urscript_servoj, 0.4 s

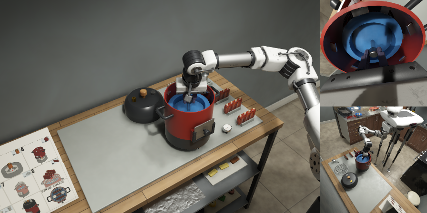R joints 18 106 -81 102 -87 98 -80, 694 264 234, 25 -7 -96, 27 96 0, 23. Torso joints 679. Base. Camera -70 582 956, 71 -18 -68, -28 -96 -3
servoj([0.3220, 1.8566, -1.4115, 1.7810, -1.5210, 1.7047, -1.4040])
rq_move(202)
set_torso([0.679])
set_base([0.000, 0.000, 0.0000])

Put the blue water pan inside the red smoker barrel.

servoj([0.3247, 1.8380, -1.4346, 1.7995, -1.5421, 1.6840, -1.3916])
rq_move(224)
set_base([0.000, 0.000, 0.0001])
